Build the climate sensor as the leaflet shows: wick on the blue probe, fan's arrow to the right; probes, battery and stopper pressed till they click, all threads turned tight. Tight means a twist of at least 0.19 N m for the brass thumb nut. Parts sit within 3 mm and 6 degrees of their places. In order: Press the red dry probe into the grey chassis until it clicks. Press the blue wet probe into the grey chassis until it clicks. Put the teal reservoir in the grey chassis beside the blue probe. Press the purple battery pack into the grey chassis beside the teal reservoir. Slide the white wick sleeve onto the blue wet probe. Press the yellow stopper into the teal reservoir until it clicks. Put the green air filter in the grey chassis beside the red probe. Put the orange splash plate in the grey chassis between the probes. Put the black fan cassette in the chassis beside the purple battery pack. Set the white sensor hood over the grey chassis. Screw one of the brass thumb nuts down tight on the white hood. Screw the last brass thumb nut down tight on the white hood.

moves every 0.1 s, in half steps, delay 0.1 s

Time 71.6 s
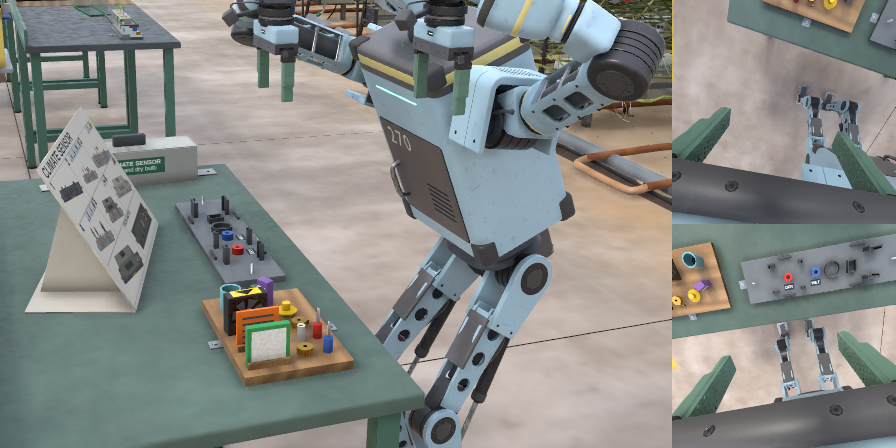C522 R476607676500600500457500590110e461585746 L546596614500600499457501590110e614571601

B512524505
B513527506
B514530506
B515532506
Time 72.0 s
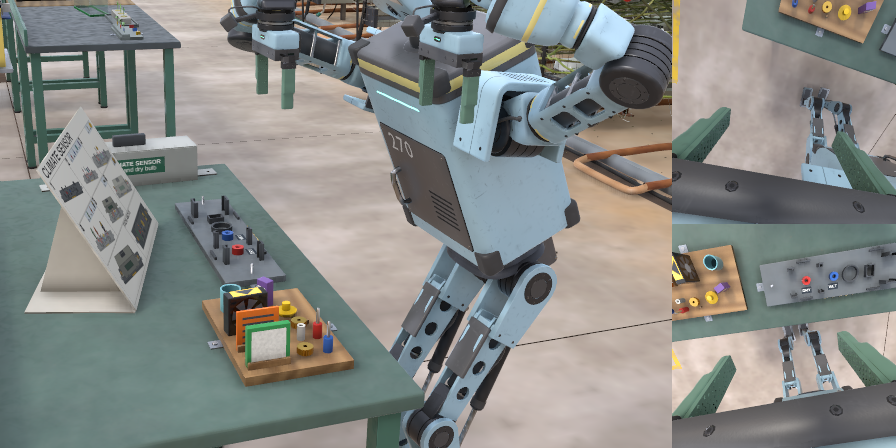C522 R477607662500600500455500589110e460585732 L548596602500600499456501590110e616572590

B516534507
B517535507
B518536508
B518537508
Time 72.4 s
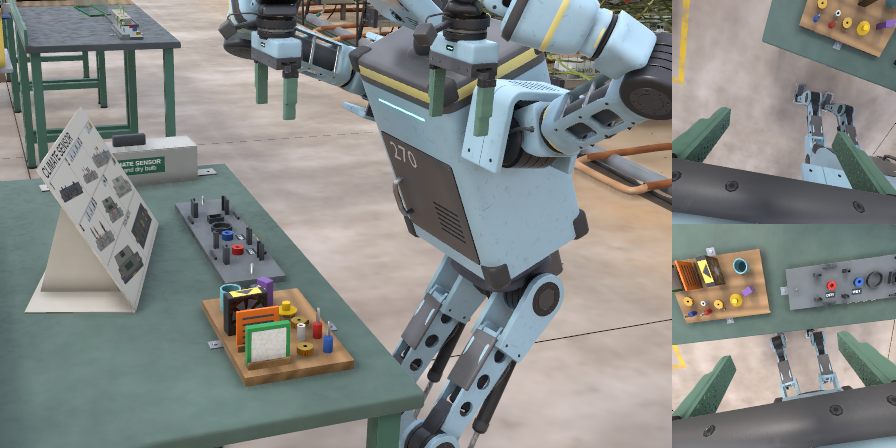C522 R478607643500600500453500588110e460585714 L550596584500600499454501589110e619571574

B518537508
B517537507
B517536507
B516534507
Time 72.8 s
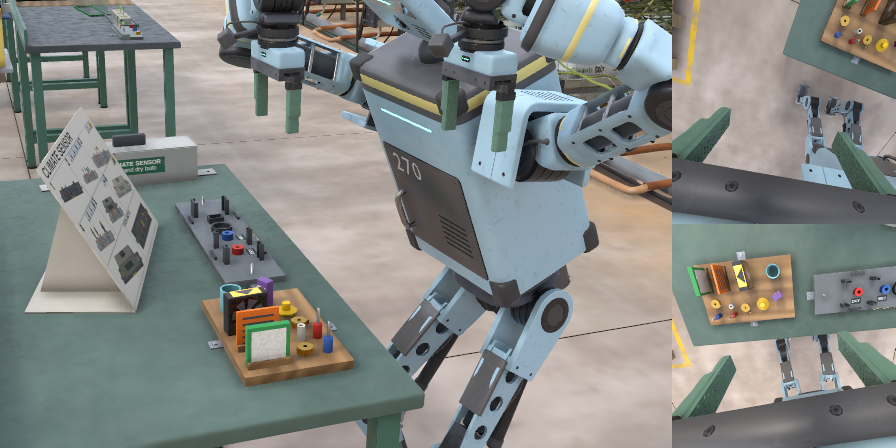C522 R480607622500600500451500587110e461585693 L554596565500600499452501588110e623572557

B515532507
B514530506
B513527505
B512523505
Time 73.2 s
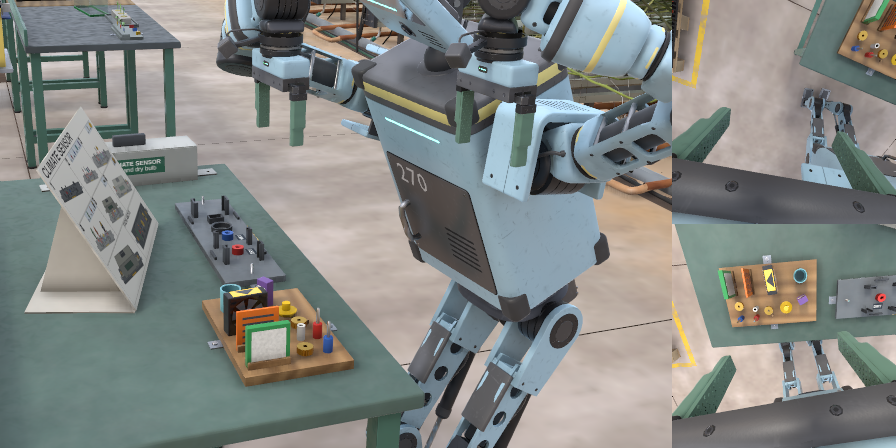C522 R482607605500600500449500586110e462585674 L557596549500600499450501587110e627572542

B510520505
B508517504
B506513502
B504508501
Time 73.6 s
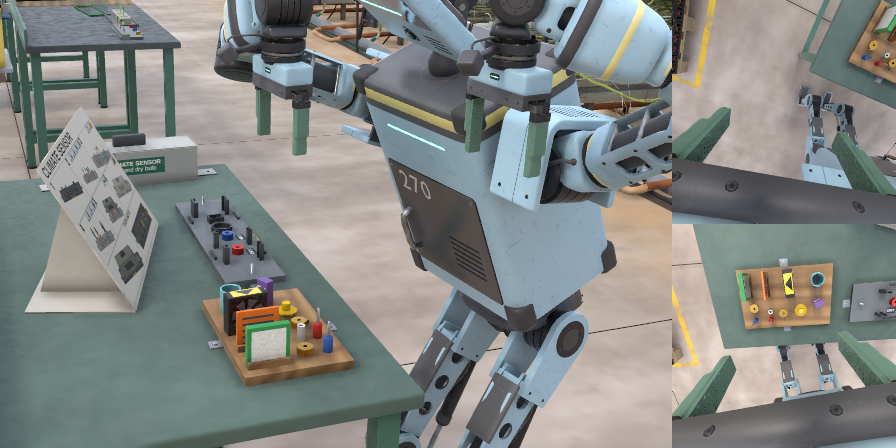C522 R484607594500600500448500586110e462585662 L559596540500600499449501586110e629572533

B502504501
hold
hold
hold
